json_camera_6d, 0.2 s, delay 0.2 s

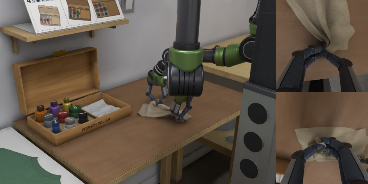R 86 47 1621, 2 93 37, 95 10 -30, 0, tips 0 -5 141, 12 6 144, -12 6 144. L 179 104 1512, -9 84 54, 83 -23 50, 0, tips 0 4 142, 12 -7 144, -12 -5 144. Base. Camera 1527, 1 -92 -39
{"right": {"position": [0.086, 0.047, 1.621], "rotation": [0.313, -0.357, 0.880, 0.949, 0.102, -0.297], "gripper": 0.000, "thumb": [0.000, -0.005, 0.141], "index": [0.012, 0.006, 0.144], "middle": [-0.012, 0.006, 0.144]}, "left": {"position": [0.179, 0.104, 1.512], "rotation": [-0.543, -0.493, 0.679, 0.835, -0.230, 0.500], "gripper": 0.000, "thumb": [0.000, 0.004, 0.142], "index": [0.012, -0.007, 0.144], "middle": [-0.012, -0.005, 0.144]}, "base": [0.000, 0.000, 0.000]}

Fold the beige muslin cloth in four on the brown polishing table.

{"right": {"position": [0.089, 0.051, 1.625], "rotation": [0.325, -0.359, 0.875, 0.946, 0.119, -0.302], "gripper": 0.000, "thumb": [0.000, 0.015, 0.130], "index": [0.012, -0.010, 0.136], "middle": [-0.012, -0.011, 0.136]}, "left": {"position": [0.179, 0.105, 1.512], "rotation": [-0.545, -0.481, 0.687, 0.835, -0.230, 0.501], "gripper": 0.000, "thumb": [0.000, -0.015, 0.130], "index": [0.012, 0.010, 0.136], "middle": [-0.012, 0.009, 0.136]}, "base": [0.000, 0.000, 0.000]}
